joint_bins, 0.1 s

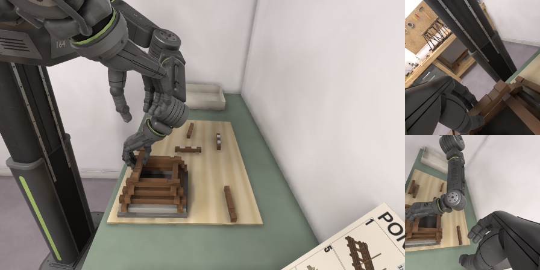R joints 130 86 -125 116 115 -62 -35, 425 -310 398, 0 0 -100, 50 86 0, 28, tips 12 19 105, 17 60 106, 3 60 105, -11 60 103, -23 62 91. L joints 66 -9 -102 62 110 -80 -106, 336 -127 140, 0 0 -100, 99 11 0, 13, tips 13 -25 105, 17 -51 105, 4 -51 105, -11 -49 102, -23 -47 91. Torso joints 931. Base. Camera 557 -619 556, -7 85 -52, 99 13 8

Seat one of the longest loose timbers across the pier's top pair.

128 128 128 128 128 128 128 90 128 128 128 128 128 128 128 128 128 128 128 128 128 128 128 128 128 127 128 127 128 128 0 128 128 128 128 128 128 128 128 128 128 128 128 128 128 128 128 128 128 128
